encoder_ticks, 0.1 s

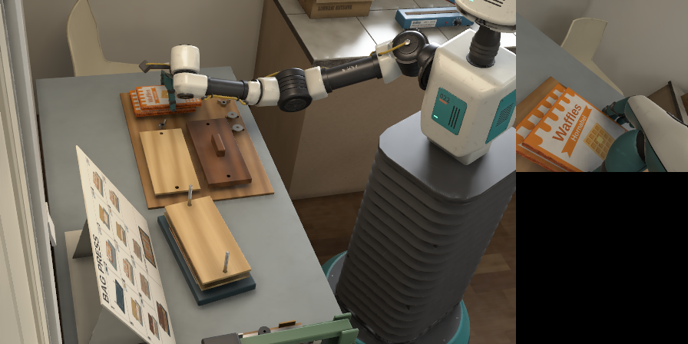R joints 57 36 50 -17 -102 83, 483 -651 49, -1 -3 -100, -42 -91 3, 96, tips 14 -8 124, 21 105 125, 4 104 125, -13 104 122, -28 101 104. Torso joints 242. Base. Camera 1468 654 1251, -55 -51 -67, -75 65 12
2696,2454,2621,1852,882,2988,96,14,-8,124,21,105,125,4,104,125,-13,104,122,-28,101,104,242,0,0,2048

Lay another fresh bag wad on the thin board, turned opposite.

2706,2456,2627,1847,872,2979,79,16,11,127,20,93,128,4,96,125,-13,102,122,-27,98,106,242,0,0,2048
